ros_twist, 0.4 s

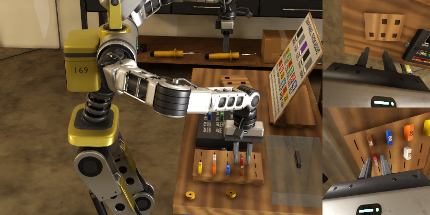R 432 -305 42, 0 0 -100, -99 13 0, 26. L 460 327 168, 0 0 -100, -13 -99 0, 39. Base. Camera 160 -1653 913, 2 89 -46, 100 -2 0

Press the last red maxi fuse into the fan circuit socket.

right_twist: {linear: {x: 0.000, y: 0.000, z: -0.006}, angular: {x: 0.00, y: 0.00, z: 0.00}}
right_gripper: {position: 0.026}
left_twist: {linear: {x: 0.000, y: 0.000, z: 0.000}, angular: {x: 0.00, y: 0.00, z: 0.00}}
left_gripper: {position: 0.039}
cmd_vel: {linear: {x: 0.000, y: 0.000}, angular: {z: 0.000}}
